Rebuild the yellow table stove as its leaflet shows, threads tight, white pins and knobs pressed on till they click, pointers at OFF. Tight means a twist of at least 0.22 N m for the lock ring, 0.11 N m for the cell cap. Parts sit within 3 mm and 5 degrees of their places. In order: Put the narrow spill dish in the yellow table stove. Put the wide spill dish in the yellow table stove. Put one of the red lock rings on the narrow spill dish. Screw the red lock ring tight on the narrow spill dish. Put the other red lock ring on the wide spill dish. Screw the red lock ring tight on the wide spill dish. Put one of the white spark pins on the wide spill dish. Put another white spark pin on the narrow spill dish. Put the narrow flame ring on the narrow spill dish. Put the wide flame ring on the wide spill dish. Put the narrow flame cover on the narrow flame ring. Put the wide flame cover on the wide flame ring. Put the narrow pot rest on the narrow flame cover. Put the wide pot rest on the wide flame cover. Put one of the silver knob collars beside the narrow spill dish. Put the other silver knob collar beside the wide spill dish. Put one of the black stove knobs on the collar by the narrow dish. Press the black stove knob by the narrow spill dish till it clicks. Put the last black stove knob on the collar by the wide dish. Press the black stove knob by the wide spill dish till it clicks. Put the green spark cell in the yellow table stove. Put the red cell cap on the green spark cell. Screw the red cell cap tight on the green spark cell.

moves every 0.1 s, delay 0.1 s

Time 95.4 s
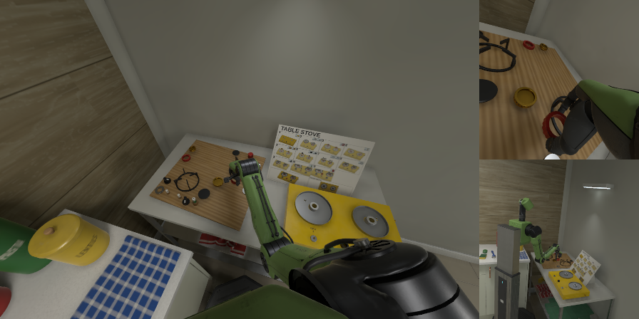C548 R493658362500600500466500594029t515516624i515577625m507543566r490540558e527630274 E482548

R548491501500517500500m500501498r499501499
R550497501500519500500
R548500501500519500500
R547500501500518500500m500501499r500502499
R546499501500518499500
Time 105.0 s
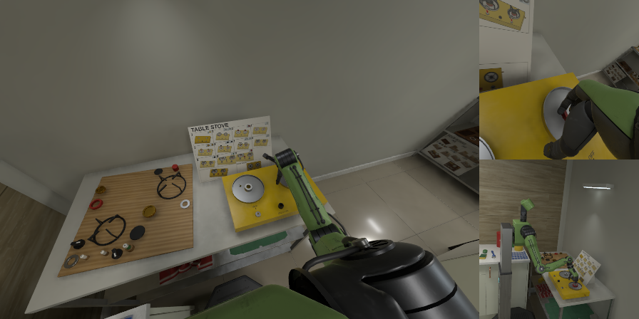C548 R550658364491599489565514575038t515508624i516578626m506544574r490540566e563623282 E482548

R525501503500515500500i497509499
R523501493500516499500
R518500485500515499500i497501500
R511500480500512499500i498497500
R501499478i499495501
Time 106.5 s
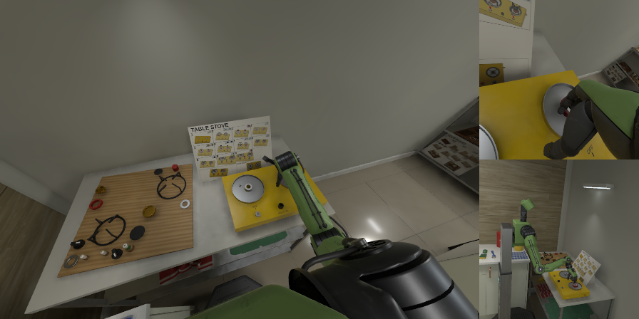C548 R550658361491599489564514576038t515508624i516578626m506544574r490540566e564624280 E482548

R521500514500511500500i499511500
R524501504500514500500i498510500
R523501495500516500500
R519500486500516500500
R512500481500513500500i497498500
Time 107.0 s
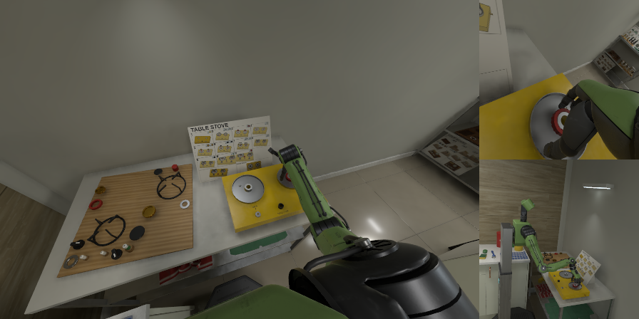C548 R557658367489599491574514565044t515508624i518590626m506544574r490540566e565621285 E482548

R503499479500508500500i497496500
R497500480i498494500
R496500488i499493500
Ri501492500
R499500500i501494500
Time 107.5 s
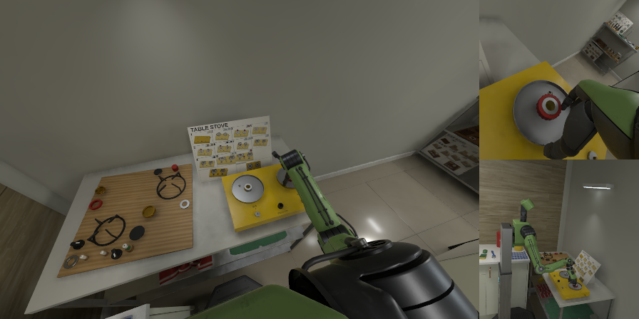C548 R560658359488599493584514553044t515507624i513589625m506544574r490540566e568622280 E482548

Ri501494500
Ri502495500
R498499499500499500500i502495500
R491499493500494500500i502495500
R483498488500488500500
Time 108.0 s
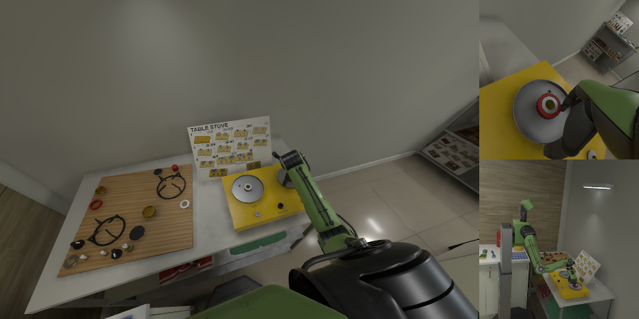C548 R560658358488599492584514553043t515507624i514587625m506544574r490540566e568622279 E482548

R478498491500483500500i503494501
R477499499501481500500
R479500510500484500500i503499501
R485501518500488500500i501503500
R494501524500494500500i499504500
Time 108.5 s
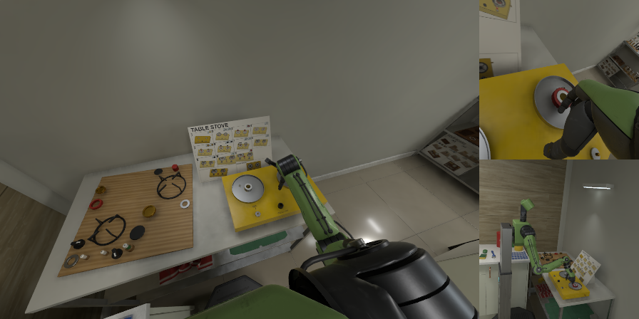C548 R551658356491599490568514572040t515507624i516581626m506544574r490540566e566625276 E482548

R503501524500499500500i498506500
R512500521500505500500i498508500
R519500516500510500500i498509500
R524500508500514500500i497509499
R525500498500515499500i496508499
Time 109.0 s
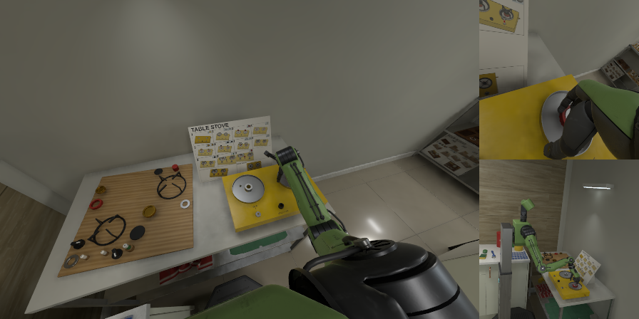C548 R553658367490599489568514572041t515508624i517583626m506544574r490540566e563622284 E482548

R522500488500515499500i496503499
R515500482500514500500i497498500
R505500478500510500500i499496500
R498500478500505500500i500494500
R497499486500502500500i501493500
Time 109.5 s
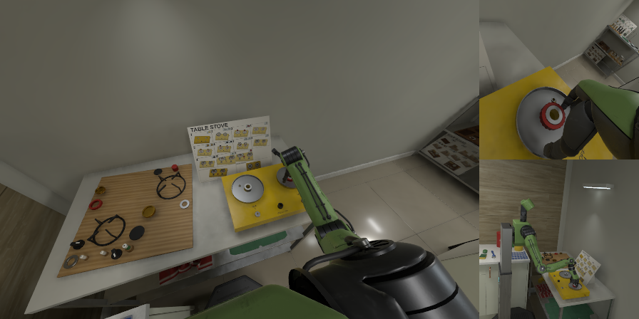C548 R560658364489599492582514555046t515507624i513592625m506544574r490540566e567621282 E482548

Ri502493501
R499500499i502495501
Ri502495501
R498500499500499500500
R491500493500494500500i502494501
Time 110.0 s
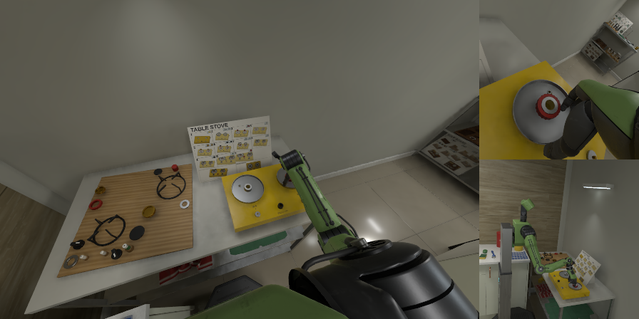C548 R560658358488599492584514553043t515507624i514588625m506544574r490540566e568622279 E482548

R483501488500488500500
R478500491500483500500i503494500
R476500499500481500500
R479501510500484500500
R485502519500488500500i501502500
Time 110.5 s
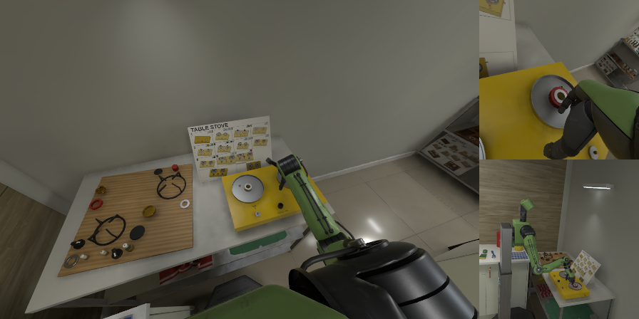C548 R552658355491599490569514571040t515507624i516581625m506544574r490540566e567624275 E482548

R494501523i500504500
R503501524500499500500i499507500
R512500522500505500500i499509500
R519500516500510500500i498510500
R523500508500513500500i497510500
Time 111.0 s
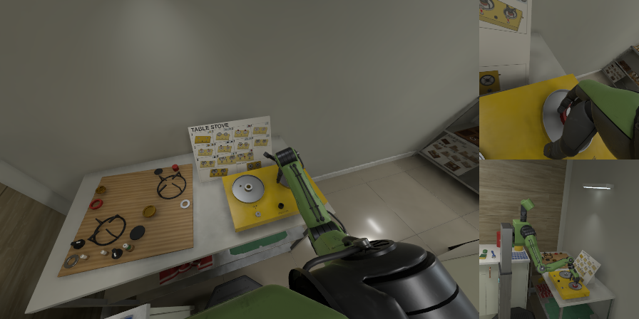C548 R551658365491599489565514575039t515508624i517580625m506544574r490540566e563623283 E482548

R524500498500515500500i497507500
R521500489500516500500i496503500
R515500482500515500500i497498500
R506500478500510500500i498496500
R499500478i500494500
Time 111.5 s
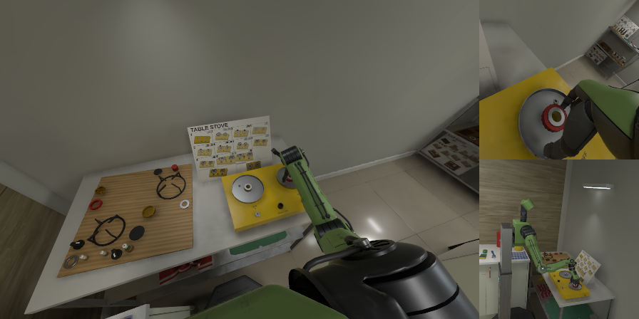C548 R560658363488599492582514555046t515507624i513593625m506544574r490540566e566621284 E482548

R497499485i501493500
Ri501493500
Ri501494500
Ri501495500
R498500499500499500500i502495501
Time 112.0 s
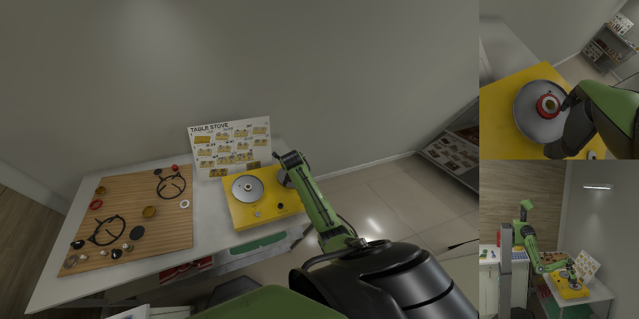C548 R560658358489599492583514553043t515507624i513587625m506544574r490540566e569622279 E482548

R491500493500494500500
R484500487500489500500
R478500491500484500500i503494501
R476500499500482500500
R479500510500483501500
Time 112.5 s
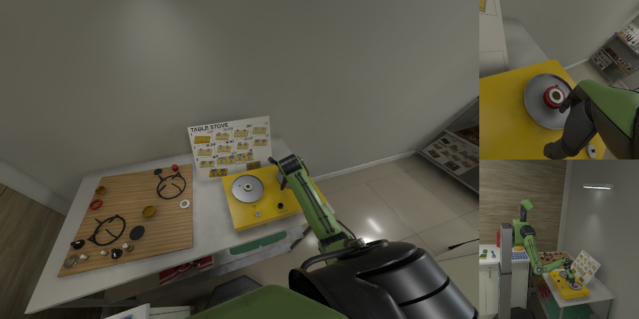C548 R554658355490599490574514566040t515507624i514581626m506544574r490540566e568624276 E482548

R485501519500487500500i501502500
R494501524i500504499
R502501524500499500500i499507499
R512500521500505500500i499509499
R519500516500510500500i498510500
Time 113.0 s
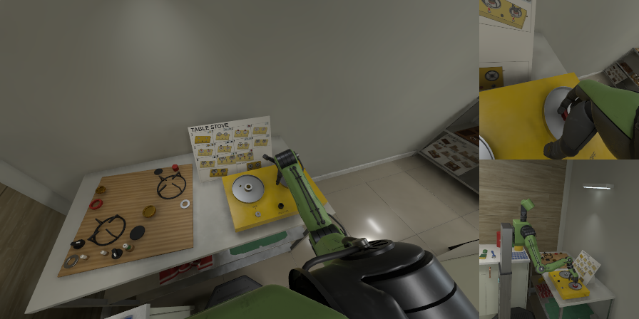C548 R550658364491599489564514576039t515508624i516580625m506544574r490540566e563624281 E482548

R524500508501514500500i498509500
R524501498500516500500i497507500
R521500488500516500500
R515500482500514499500i497499500
R506500478500509499500i498495500
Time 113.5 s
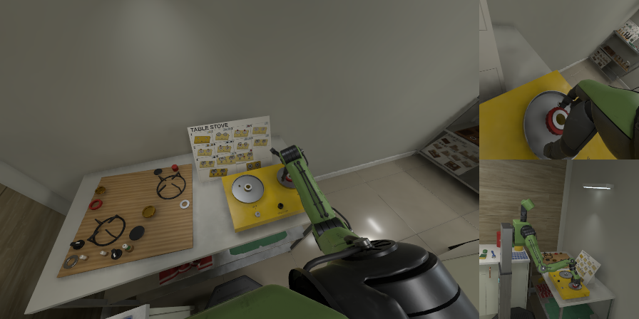C548 R559659365489599492580514559046t515507624i515593625m506544574r490540566e565621284 E482548

R498500478500505500500i499494500
R497499485i500493500
R498499494i501493500
Ri502494500
hold
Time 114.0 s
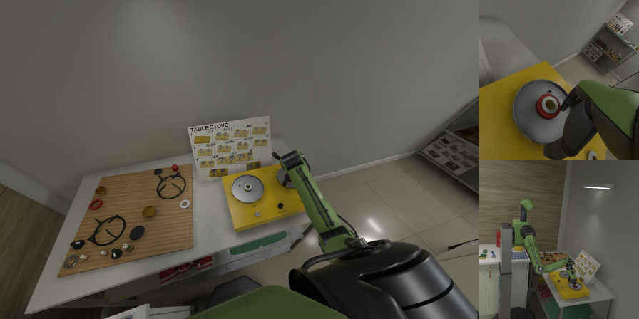C548 R560658358489599493583514553043t515507624i513588625m506544574r490540566e569622279 E482548

Ri502495501
R497500498500499500500
R496500496500498500500i502495501
R495501495
R495500496500498500500
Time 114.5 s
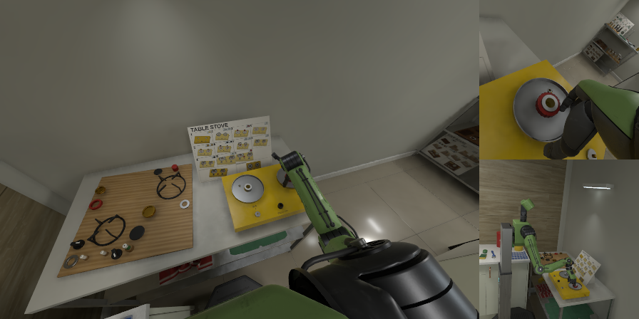C548 R559658357489599492583514554042t515507624i514586625m506544574r490540566e569622279 E482548

R494500496500497500500
R494500496500496500500i502497500
R493500497500495500500
R493500497500495500500
R494501498500495500500i501500500
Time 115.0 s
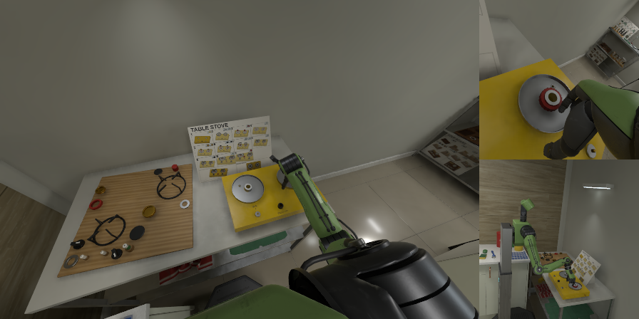C548 R557658355489599492580514559040t515508624i515582625m506544574r490540566e569623276 E482548

R494501499500495500500i501501500
R493500499500495500500i500502500
R492500499500495500500i500503500
R492501500500495500500
R493501501500494500500i501503500
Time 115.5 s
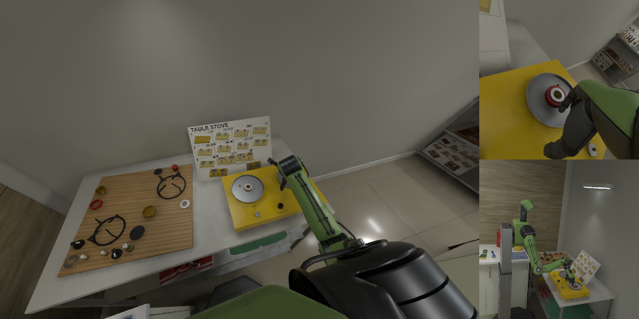C548 R554658354490599491574514565041t515508624i515583625m506544574r490540566e568624275 E482548

R493501502500494500500i501503501
R493500503500494500500i501504501
R493500504500495500500
R494500505500495500500i501504500
R495501505500496500500i501505499
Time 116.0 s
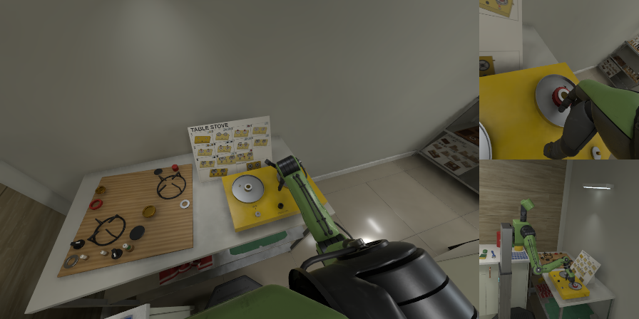C548 R551659355491599490568514572041t515508624i515584626m506544574r490540566e567625274 E482548

R496501505500496500500
R496501506500497500500
R496501506500497500500i500506499
R498500507500498500500i499506499
R499500507500498500500
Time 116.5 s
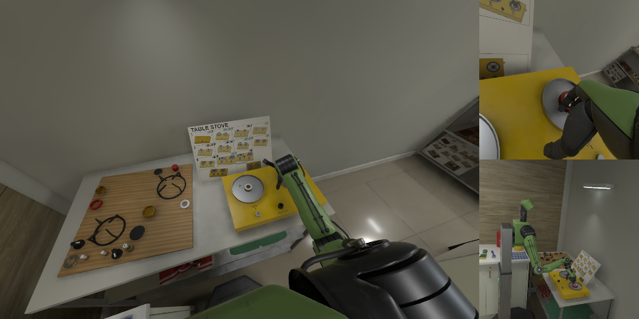C548 R549659357491599489563514576041t515508624i516585625m506544574r490540566e565625276 E482548

R499500507
R500500506500499500500i499507500
R501500506i499507500
R502500507i499507500
R503500507i499507500
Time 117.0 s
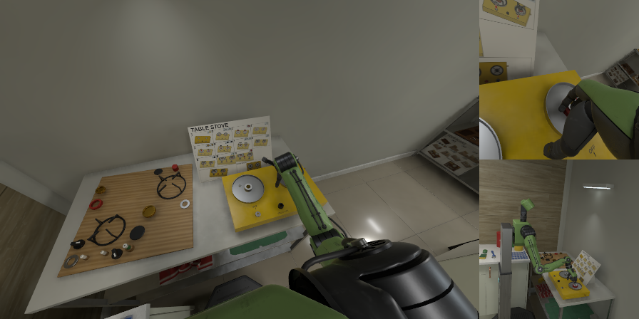C548 R549659360491599489562514577042t515508624i516586625m506544574r490540566e564625278 E482548

R504500506
R504500505500501500500i498506499
R505500505
R505500505500502500500i498505499
R506500506
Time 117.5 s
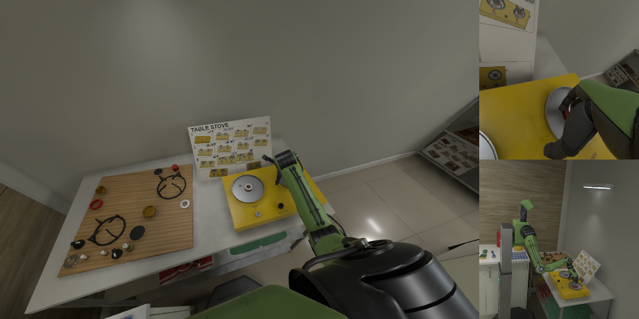C548 R549659363491599489562514577043t515508624i516587625m506544574r490540566e563624280 E482548

R506500505500502500500
R506500504500502500500i498502500
R506500504500503500500
R506500504500503500500i498502499
R507500504500503500500i498503499
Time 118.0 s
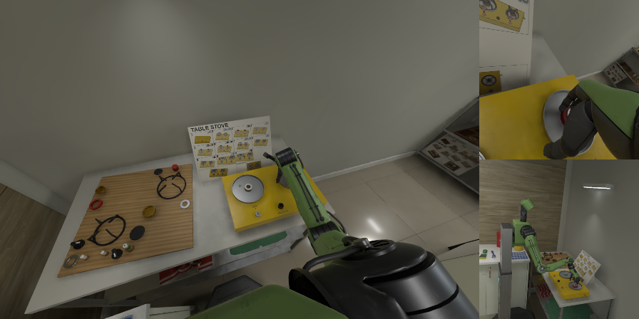C548 R551659366491599489564514575042t515507624i515586626m506544574r490540566e563623283 E482548

R508501503500503500500
hold
hold
hold
Ri499500500
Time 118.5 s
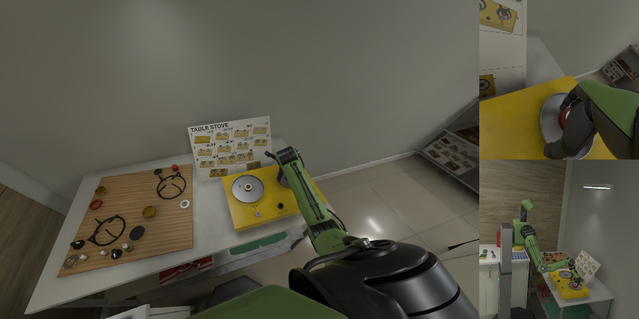C548 R552659367491599490566514574044t515507624i514589625m506544574r490540566e563622284 E482548

R502500499499500499500i499499500
R504499501497496498500
R505499503496491496500i500498500
R506498504496488494500
R506498504496486494500i501498501
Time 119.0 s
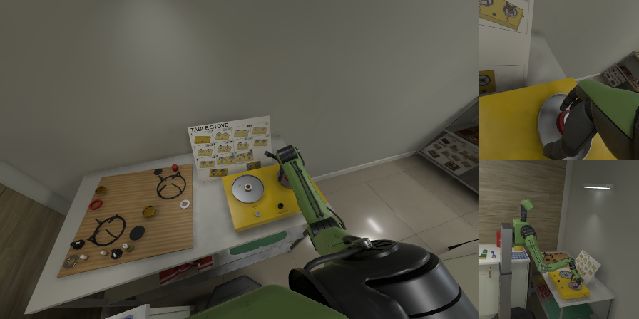C548 R554659368496599486560514579043t515507624i514588625m506544574r490540566e562622285 E482548

R504499502496485494500
R502500500496485494500i501499500
R502500499497484494500
R503500499498484493500
R507502498503487494500
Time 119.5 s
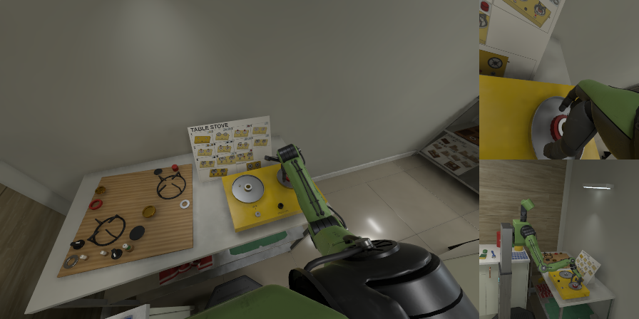C548 R556658368512597480539514591042t515507624i515586625m506544574r490540566e563621286 E482548

R510505497507491496500
R512506496510492497500
R511505497510493498500
R507503498507496499500
hold
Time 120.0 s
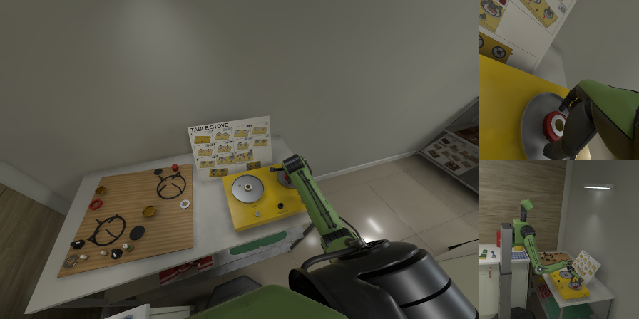C548 R562660368520598496524499597042t515507624i515586625m506544574r490540566e570622278 E482548

hold
R500500500
Rt500504500i500495500
Rt500512500i500487500
Ri500487500
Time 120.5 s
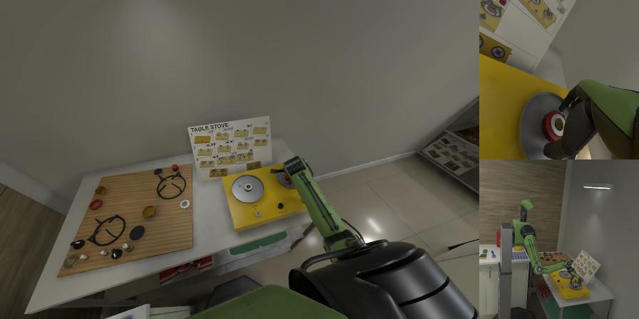C548 R562660368520598497524498597041t515508624i515585625m506544574r490540566e572622276 E482548

Rt500510500i500493500
Rt500502500
Rt501512498i502486498m500500498r500500498
Rt502521496i503476495m500500497r500500497
Rt502524495i503474494m500500497
Rt502526494i503472493m500500497r500500497
R499500499500503502500t501526494m500500497r500500497
